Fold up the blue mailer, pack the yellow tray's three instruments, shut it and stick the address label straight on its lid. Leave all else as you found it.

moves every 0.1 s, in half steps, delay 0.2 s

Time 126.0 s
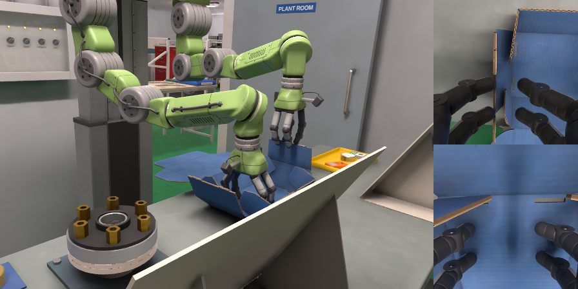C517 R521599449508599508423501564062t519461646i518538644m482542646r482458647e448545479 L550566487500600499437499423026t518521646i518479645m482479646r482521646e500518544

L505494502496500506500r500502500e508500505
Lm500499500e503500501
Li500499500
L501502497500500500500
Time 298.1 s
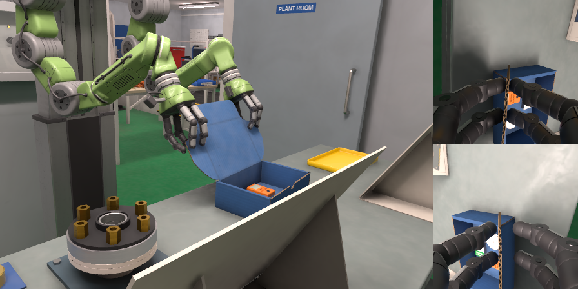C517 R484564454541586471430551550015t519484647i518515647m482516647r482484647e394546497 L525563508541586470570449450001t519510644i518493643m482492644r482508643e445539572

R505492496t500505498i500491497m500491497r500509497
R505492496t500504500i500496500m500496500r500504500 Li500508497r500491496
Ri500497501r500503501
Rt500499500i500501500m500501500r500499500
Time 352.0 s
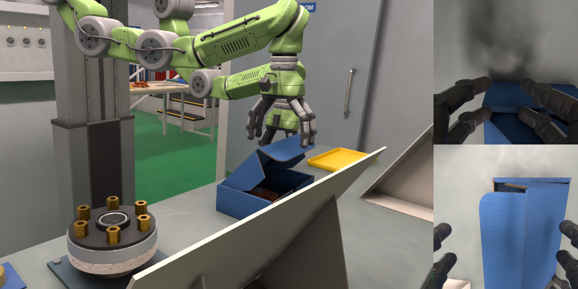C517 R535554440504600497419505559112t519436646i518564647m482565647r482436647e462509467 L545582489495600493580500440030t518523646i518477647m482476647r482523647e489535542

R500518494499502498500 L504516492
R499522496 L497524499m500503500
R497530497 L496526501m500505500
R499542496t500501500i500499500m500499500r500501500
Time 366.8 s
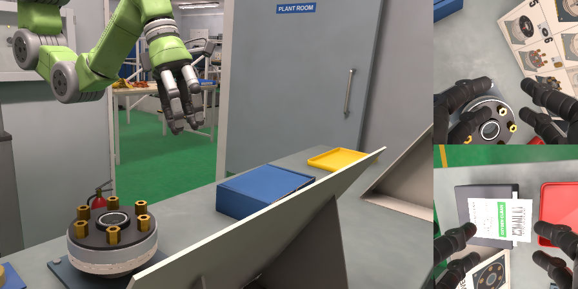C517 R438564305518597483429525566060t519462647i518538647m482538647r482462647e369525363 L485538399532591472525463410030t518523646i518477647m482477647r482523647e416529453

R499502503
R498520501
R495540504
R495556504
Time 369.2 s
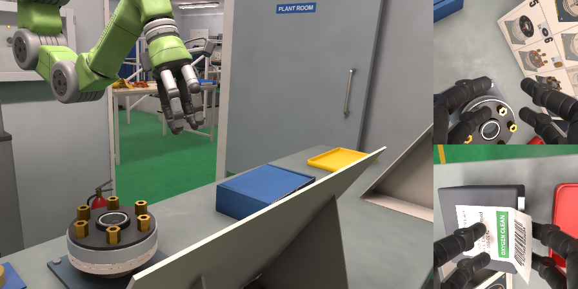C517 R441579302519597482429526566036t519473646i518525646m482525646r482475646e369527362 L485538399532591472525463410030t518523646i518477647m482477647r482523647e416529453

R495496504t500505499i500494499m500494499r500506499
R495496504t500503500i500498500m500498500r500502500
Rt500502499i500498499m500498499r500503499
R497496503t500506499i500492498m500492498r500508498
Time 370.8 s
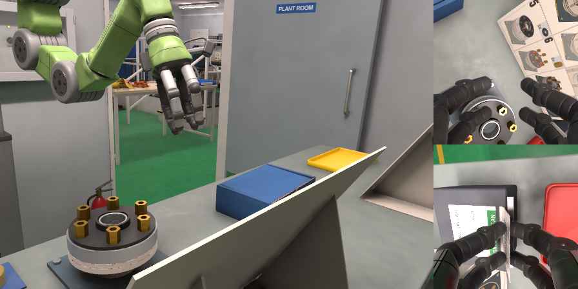C517 R439578304519597482429526566000t519494647i518508647m482509647r482493647e367529364 L485538399532591472525463410030t518523646i518477647m482477647r482523647e416529453

Rt500515492i500482489m500483490r500519489
R498496501i500481489m500482490r500519489
R502488499r500518490
R505480496m500483491
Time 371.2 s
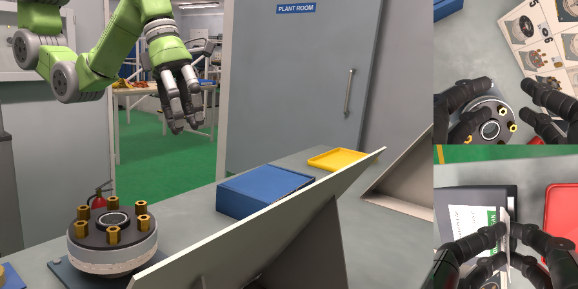C517 R439578304519597482429526566000t519495646i518507647m482507646r482495646e367529364 L485538399531591472525463410030t518523646i518477647m482477647r482523647e416529453

R508474493
R510474492
R511474489
R512472487
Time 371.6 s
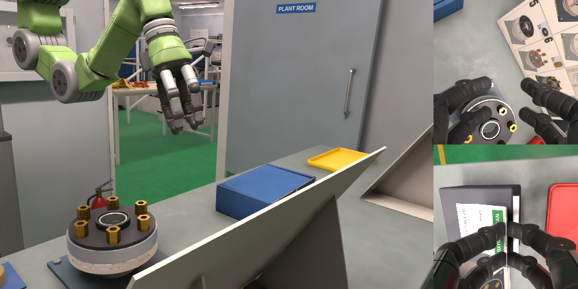C517 R440575303519597482429526566000t519496646i518506646m482506646r482495646e369527362 L485538399532591472525463410030t518523646i518477647m482477647r482523647e416529453

R514468486
R514468486
R514466486
R514464486
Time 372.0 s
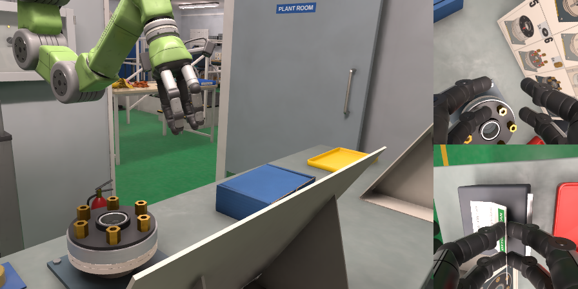C517 R443570300519597482429526566000t519495646i518506646m482506645r482495646e372523360 L485538399531591472525463410030t518523646i518477647m482477647r482523647e416529453

R514460486
R513456489
R508446493
R502436495
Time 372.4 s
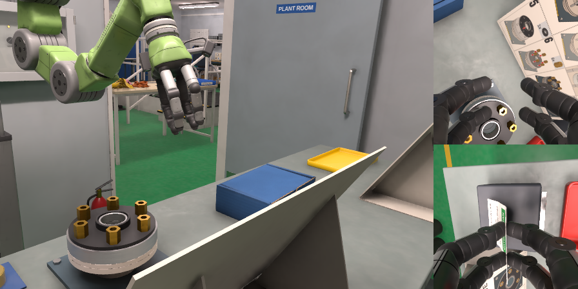C517 R447563297519597482429526566000t519495646i518506646m482506645r482495646e376516357 L485538399532591472525463410030t518523646i518477647m482477647r482523647e416529453

R499438498
R498448501
R497470503
hold
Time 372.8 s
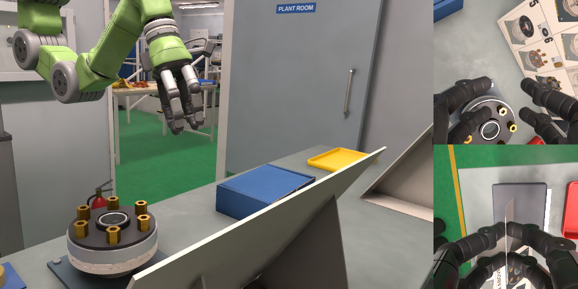C517 R448551296519596482429526566000t519495646i518506646m482506645r482495646e378510355 L485538399532591472525463410030t518523646i518477647m482477647r482523647e416529453

R498498501
hold
R497498503500504500500
R487492516505524496500
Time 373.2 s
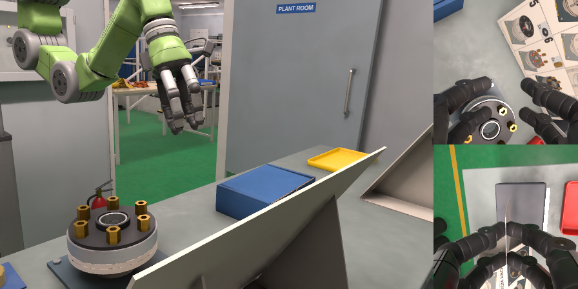C517 R448547296519597482429526566000t519495646i518506646m482506645r482495646e378508354 L485538399532591472525463410030t518523646i518477647m482477647r482523647e416529453

R478488532510548492500
R470484541514566491500
R468484546515574490500
R467482549515578490500
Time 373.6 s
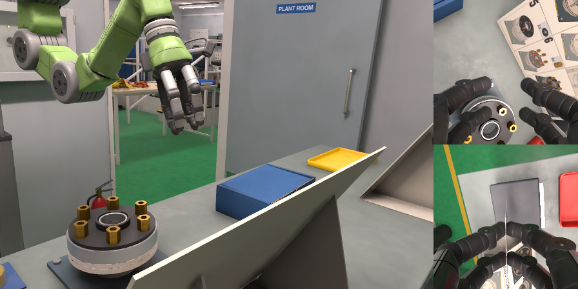C517 R446546298519597482442526577000t519495646i518506646m482506645r482495646e377511356 L485538399531591472525463410030t518523646i518477647m482477647r482523647e416529453

R467484549518580491500
R466482547518582491500
R466484547517582489500
R468484546517580489500
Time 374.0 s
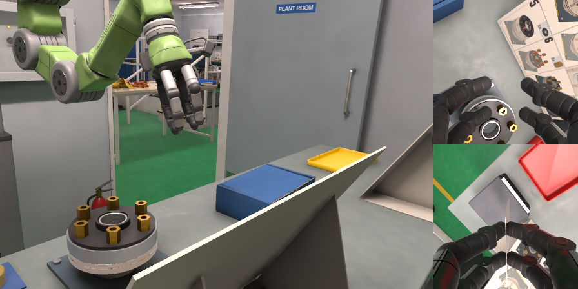C517 R440543308517597483492519598000t519495646i518506646m482506645r482495646e374516361 L485538399531591472525463410030t518523646i518477647m482477647r482523647e416529453

R472486545517578489500
R479490536516578492500
R486494525515580494500
R490494519513580495500
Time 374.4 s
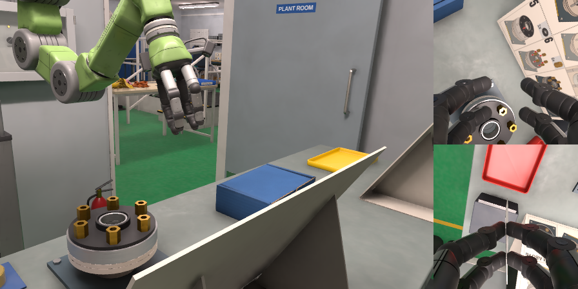C517 R434540317516598485547506588000t519495646i518506646m482506645r482495646e370519365 L485538399531591472525463410030t518523646i518477647m482477647r482523647e416529453

R492496518513580495500
R490496519513580495500
R490496519513580495500
R490494519512580493500
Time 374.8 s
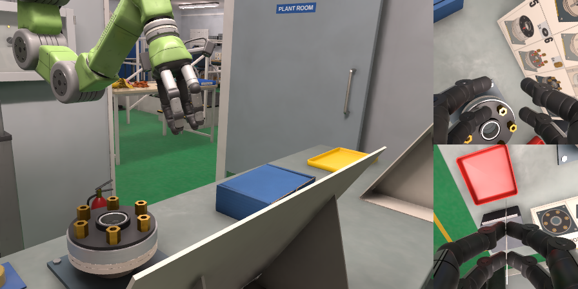C517 R432539321512598486588496548000t519495646i518506646m482506645r482495646e370518368 L485538399531591472525463410030t518523646i518477647m482477647r482523647e416529453

R492496518512580493500
R492496518513580495500
R492498518513580495500
R492496518511582494500
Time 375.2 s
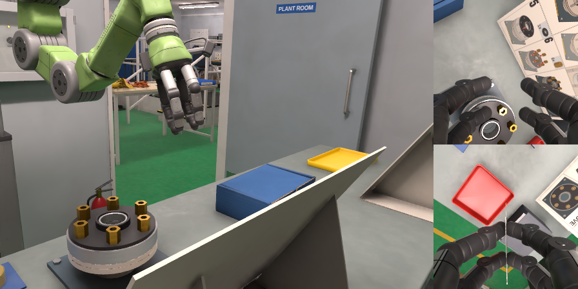C517 R430538325509599489599490493000t519495646i518506646m482506645r482495646e368514370 L485538399532591472525463410030t518523646i518477647m482477647r482523647e416529453

R491498516511576494500
R493496511507548495500
R495498504504520499500
hold
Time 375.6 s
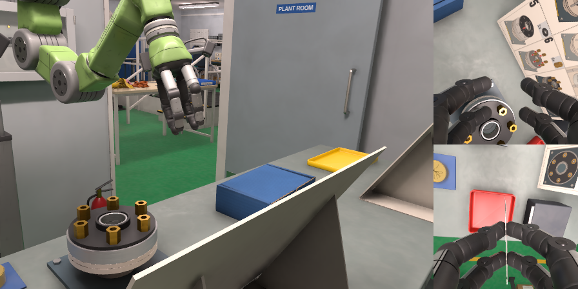C517 R429538328508599492579489440000t519495646i518506646m482506645r482495646e366511371 L485538399531591472525463410030t518523646i518477647m482477647r482523647e416529453

hold
hold
B500503500
B500509500
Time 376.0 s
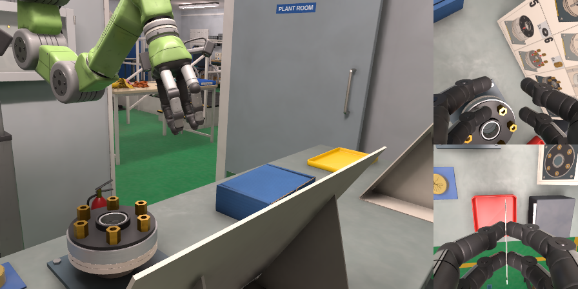C517 R429538329508599493573490433000t519495646i518506646m482506645r482495646e366511371 L485538399532591472525463410030t518523646i518477647m482477647r482523647e416529453

B499516500
B499522501
B498528501
B498534502
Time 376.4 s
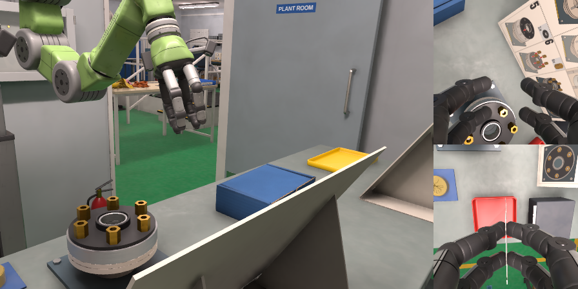C517 R430538330508599493573490433000t519495646i518506646m482506645r482495646e368511374 L486538401532591472525464410030t518523646i518477647m482477647r482523647e418529455

B498540501
B498545502
B498550502
B497554502
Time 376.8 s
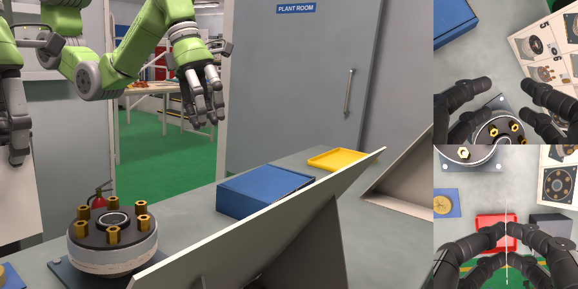C517 R439538342508599493574490433000t519495646i518506646m482506645r482495646e377511384 L496538412532591472525463410030t518523646i518477647m482477647r482523647e427529466

R500498506 B497558502
B497561502
B497563502
B496566502
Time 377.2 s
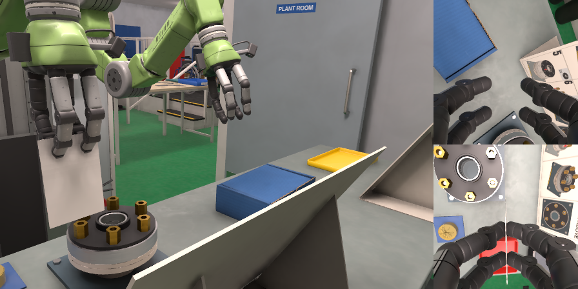C517 R454538359508599493574490434000t519495646i518506646m482506645r482495646e391511401 L510538430532591472526463411030t518523646i518477647m482477647r482523647e440529484

B496567502
B497567502
B497567503
B496567503
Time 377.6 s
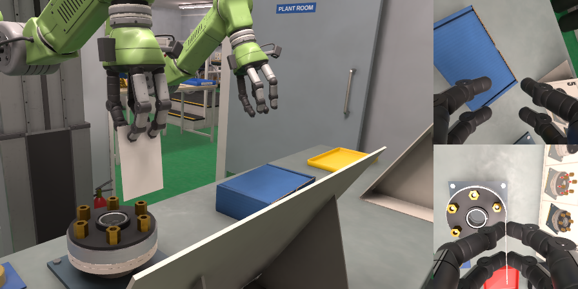C517 R472538381508599493575490434000t519495646i518506646m482506645r482495646e409511423 L527538452532591472526463411030t518523646i518477647m482477647r482523647e457529505

B496565502
B497563502
Rm500484492r500518490 B497560502
B497558502
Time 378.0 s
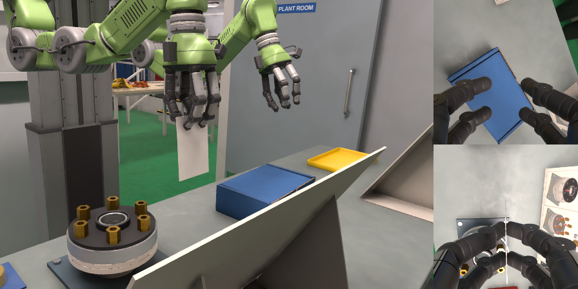C517 R490538404508599493575490435000t519495646i518506646m482506645r482495646e426511444 L545538475532591472527463411030t518523646i518477647m482477647r482523647e474529527

B497554502
B498549502
B498544502
B498539501
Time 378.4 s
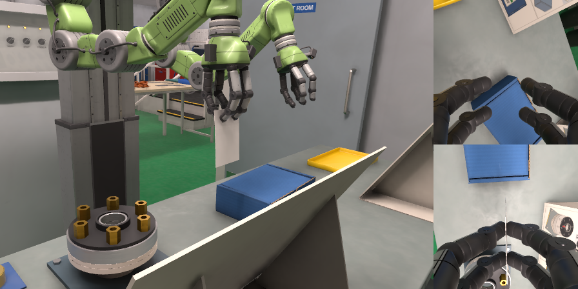C517 R505538423508599493575490435000t519495646i518506646m482506646r482495646e441511463 L560538495532591472527463411030t518523646i518477647m482477647r482523647e489529547

B498534501
B499528501
B499522501
B499515501
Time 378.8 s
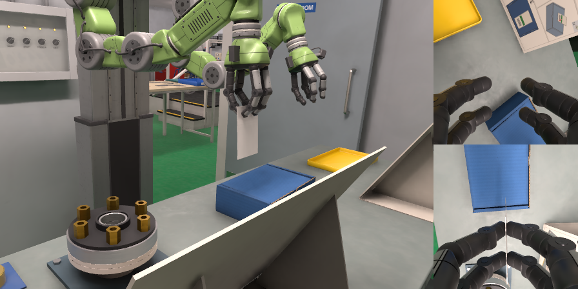C517 R516538437508599493576490435000t519495646i518506646m482506646r482495646e452511477 L570538509532591472528463411030t518523646i518477647m482477647r482523647e499529560

B499508500
hold
hold
hold
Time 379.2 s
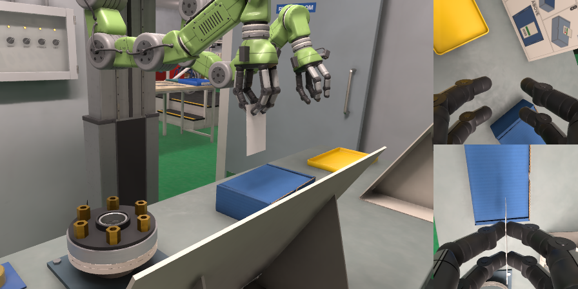C517 R521538443508599493576490436000t519495646i518506646m482506646r482495646e456511482 L575538515532591473528463411030t518523646i518477647m482477647r482523647e503529566

hold
hold
hold
R504506516504500505500
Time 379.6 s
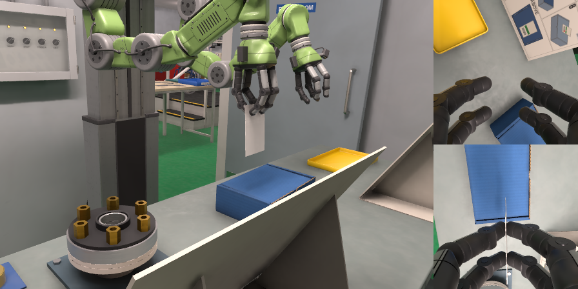C517 R520538442508599493576490435000t519495646i518506646m482506646r482495646e456511482 L574538514533591473528463411030t518523646i518477647m482477647r482523647e503529566

R509518531508498510500
R518532549512498515500
R523540562516498520500
R528544569518496521500
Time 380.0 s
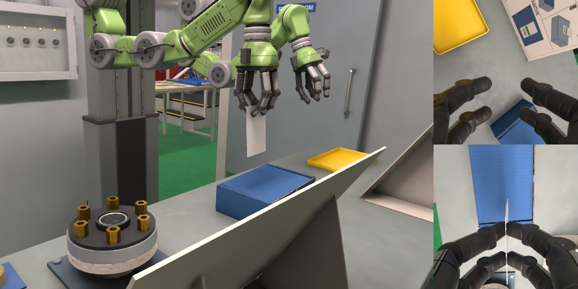C517 R521540445504600496576494436000t519495646i518506646m482506646r482495646e457509483 L574538514532591473528463411030t518523646i518477647m482477647r482523647e503529566

R528544571518496521500
R522536558515498518500
R513524542511498511500
R504512522506500504500
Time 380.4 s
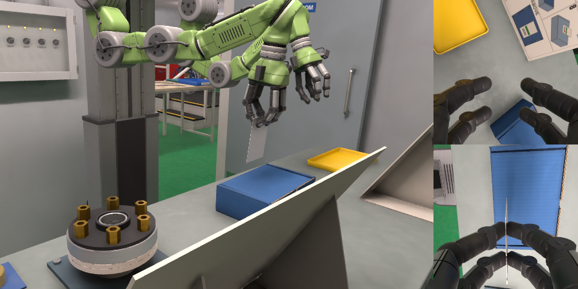C517 R526549458489599508577513438000t519495646i518506646m482506646r482495646e465505485 L574538514533591473528463411030t518523646i518477647m482477647r482523647e503529566

R498504507503500501500
hold
R496498500
R496500501
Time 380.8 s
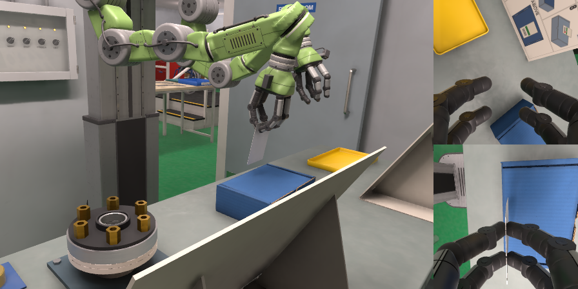C517 R529553464483598513576521439000t519495646i518506646m482506646r482495646e468504486 L574538514532591473528463411030t518523646i518477647m482477647r482523647e503529566

R496510501
R496522501
R498528501500502500500e501518497
R501526497e501510497
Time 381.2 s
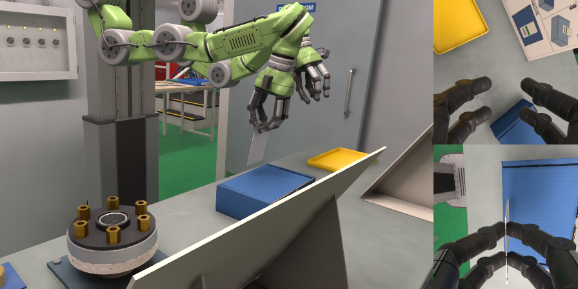C517 R528553464483598513577521439000t519495646i518506646m482506646r482495646e468505486 L574538514532591473528463411030t518523646i518477647m482477647r482523647e503529566

R509520490e510500492
R517516483e520496486 Le503498497
R522512479e526496484 Le502496499
R525514480
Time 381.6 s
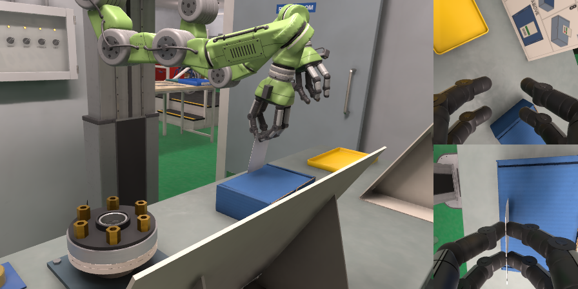C517 R529559464483598513576521438000t519495646i518506646m482506646r482495646e469507485 L574538514532591473528463411030t518523646i518477647m482477647r482523647e503529566

R523518481
R521522482499500496500
R519526482
R517528483498500494500
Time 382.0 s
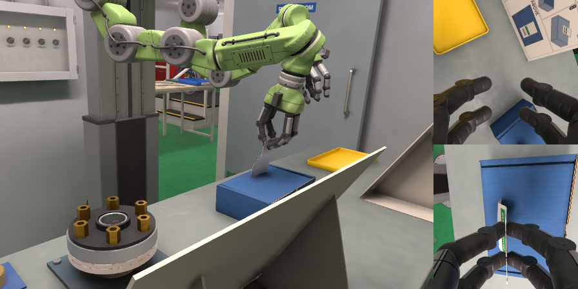C517 R535563459483598513576522439000t519495646i518506646m482506646r482495646e475507482 L574538514532591473528463411030t518523646i518477647m482477647r482523647e503528566

R513530484495500493500
R510532488493500492500
R509532490493500492500
R508530493495500491500
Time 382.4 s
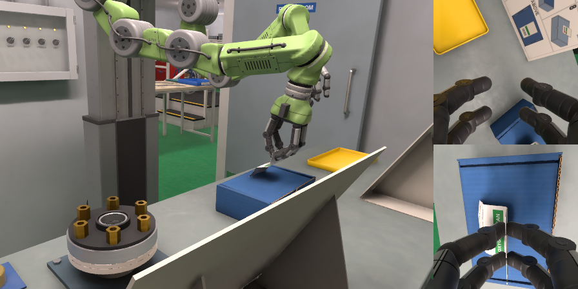C517 R539569456485598512576519438000t519495646i518506646m482506646r482495646e478508480 L574538514532591473528463411030t518523646i518477647m482477647r482523647e503529566

R503528497495500491500
R501526497495500491500
R499524498493500492500
R499520498495500493500
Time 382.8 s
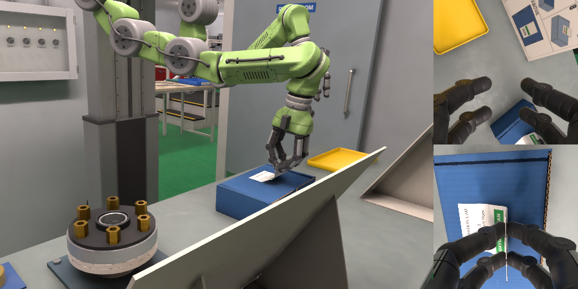C517 R542575454490599508577513438000t519495646i518506646m482506646r482495646e477513480 L574538514532591473528463411030t518523646i518477647m482477647r482523647e503529566

R497514499
hold
hold
hold
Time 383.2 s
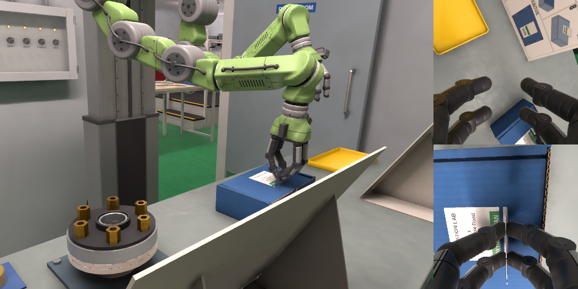C517 R542580453494600505578508437000t519495646i518506646m482506645r482495646e475517481 L574538514532591473528463411030t518523646i518477647m482477647r482523647e503529566

R494494502497500499500
R491490505
R488490509499500496500
R485496510499500496500
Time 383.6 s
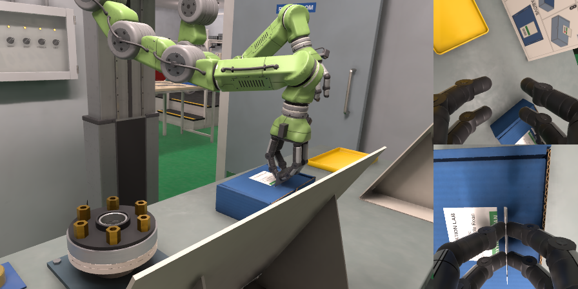C517 R542580453494600504578507437000t519496646i518506646m482506646r482495646e474518482 L574538514532591473528463411030t518523646i518477647m482477647r482523647e503529566

R485502510496500495500
R489504506496500495500
R493504505497500497500
R496500501
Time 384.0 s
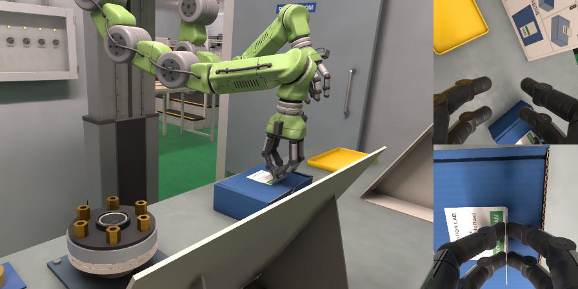C517 R540579455497600502578504437000t519495646i518506646m482506646r482495646e471522484 L574538514532591473528463411030t518523646i518477647m482477647r482523647e503529566

hold
hold
R500496500t500510495i500486493m500488495r500514493
R502496499499500498500t500503499i500495498m500496499r500505498
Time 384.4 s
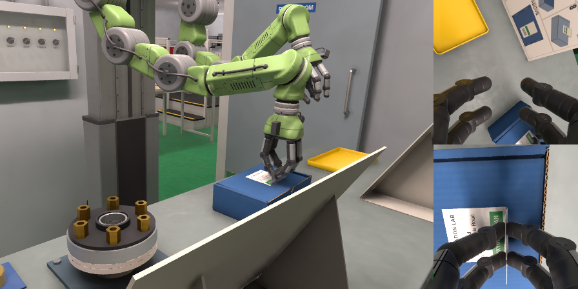C517 R540580455499600501578502437000t519495646i518506646m482506646r482495646e469523485 L574538514532591473528463411030t518523646i518477647m482477647r482523647e503529566

R502496499t500499500i500501500m500501500r500499500
R501496497
R505496496499500498500
R507496495
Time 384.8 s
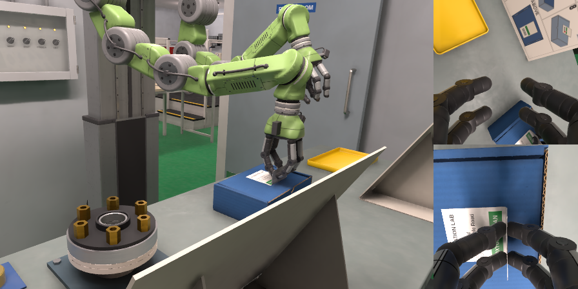C517 R540579455499600501578501437000t519494647i518507646m482508646r482494646e470523485 L574538514532591473528463411030t518523646i518477647m482477647r482523647e503529566

R508498493497500499500t500497500i500503500m500502500r500498500
R513498489497500497500t500496500r500497500
R516500486t500490500i500509500m500509500r500490500
R516502486498500494500t500488500i500513500m500513500r500486500
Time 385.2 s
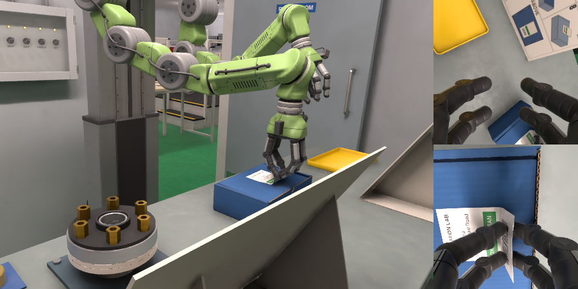C517 R542579454500600500578500437000t519493647i518509646m482509646r482493646e471522484 L574538514532591473528463411030t518523646i518477647m482477647r482523647e503529566

R514506486496500495500t500492500i500514500m500510500
R512512487495500493500t500497500i500511500m500503500r500495500
R508516493i500507500r500500501
R501518497m500498500r500502500
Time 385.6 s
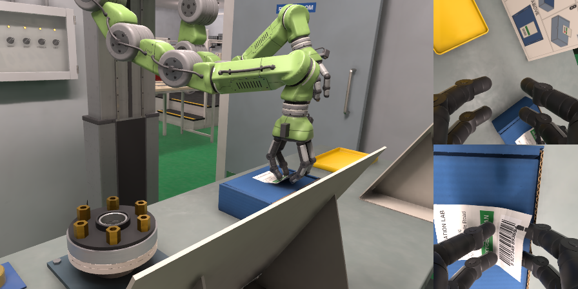C517 R546580451502600498578497437023t519481647i518520646m482520646r482481646e473520483 L574538514532591473528463411030t518523646i518477647m482477647r482523647e503529566

R497520499i500502500
R496524500t500501500i500503500r500501500
R496524500t500504499i500495499m500494498r500506498
R496526500t500508498i500488497m500489496r500512496
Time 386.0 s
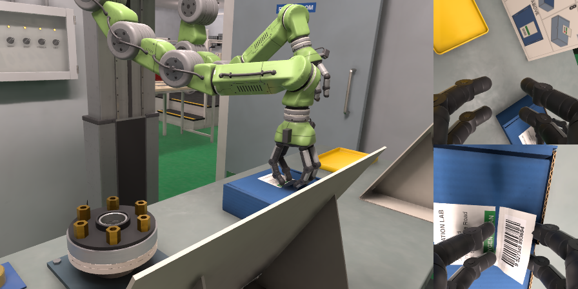C517 R547583450504600497578495437028t518481646i518525646m482520646r482481646e474520482 L574538514533591473528463411030t518523646i518477647m482477647r482523647e503528566

R497526499t500512496i500480494m500483493r500517494
hold
Rt500502500i500495499m500490498r500505499
Rt500496503i500504502m500500502r500500502
